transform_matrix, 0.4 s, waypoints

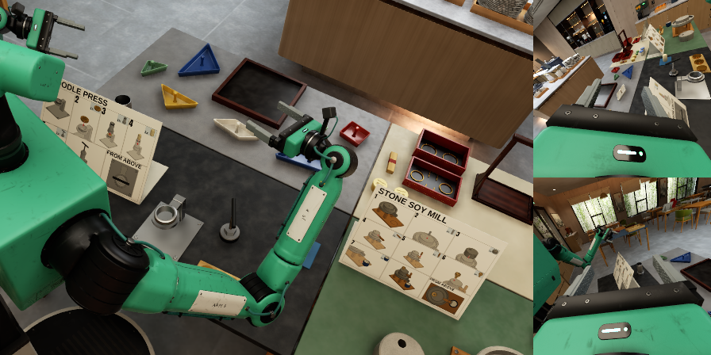R 583 -162 575, -4 100 -7, 100 4 -9, 110. L 471 457 461, 67 -72 -19, -67 -48 -56, 76. Base. Camera -114 -615 1337, 56 33 -76, 66 -73 17
right matrix: 0.087 0.995 -0.042 0.583 0.075 0.036 0.997 -0.162 0.993 -0.090 -0.071 0.575; gripper: 0.110
left matrix: -0.316 -0.674 0.667 0.471 -0.503 -0.477 -0.720 0.457 0.804 -0.564 -0.188 0.461; gripper: 0.076
base: 0.000 0.000 0.000

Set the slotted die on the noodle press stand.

right matrix: 0.086 0.995 -0.042 0.583 0.074 0.036 0.997 -0.162 0.994 -0.089 -0.071 0.575
left matrix: -0.547 -0.518 0.657 0.469 -0.698 -0.150 -0.700 0.397 0.461 -0.842 -0.280 0.430
